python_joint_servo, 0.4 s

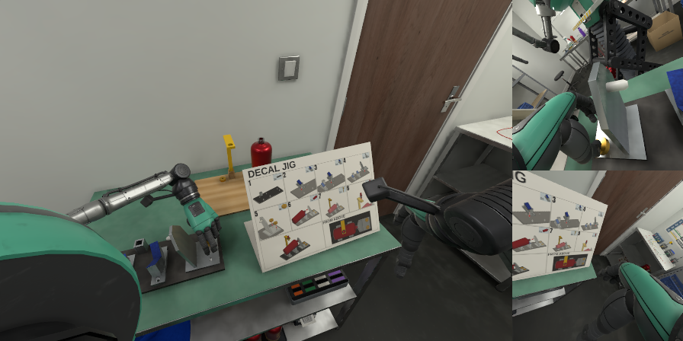R joints 38 23 -38 129 18 -112 48, 423 -77 237, 0 0 -100, 100 0 0, 96, tips 15 -12 123, 21 106 124, 4 106 125, -13 107 122, -28 104 102. L joints 10 63 -18 85 109 -95 -112, 322 357 50, -6 -19 -98, 37 91 -19, 32, tips 0 -26 121, 24 -72 126, 6 -73 125, -10 -40 66, -21 -39 60. Torso joints 331. Base. Head 30 34. Camera 95 41 583, 69 41 -60, 50 -87 -2
right.servo_j([0.667, 0.395, -0.667, 2.244, 0.315, -1.954, 0.834])
right.gripper.move(0.096)
right.move_thumb(0.015, -0.012, 0.123)
right.move_index(0.021, 0.106, 0.124)
right.move_middle(0.004, 0.106, 0.125)
right.move_ring(-0.013, 0.107, 0.122)
right.move_little(-0.028, 0.104, 0.102)
left.servo_j([0.167, 1.103, -0.317, 1.480, 1.911, -1.661, -1.949])
left.gripper.move(0.032)
left.move_thumb(0.000, -0.026, 0.121)
left.move_index(0.024, -0.072, 0.126)
left.move_middle(0.006, -0.073, 0.125)
left.move_ring(-0.010, -0.040, 0.066)
left.move_little(-0.021, -0.039, 0.060)
torso.move(0.331)
base.move(0.000, 0.000, 0.000)
head.move(0.519, 0.601)

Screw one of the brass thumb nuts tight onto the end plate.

right.servo_j([0.675, 0.387, -0.676, 2.236, 0.310, -1.958, 0.836])
left.servo_j([0.107, 1.133, -0.276, 1.500, 1.877, -1.512, -1.821])
left.gripper.move(0.053)
left.move_thumb(0.016, -0.004, 0.124)
left.move_ring(-0.010, -0.040, 0.065)
left.move_little(-0.021, -0.039, 0.059)
base.move(0.000, 0.000, 0.001)
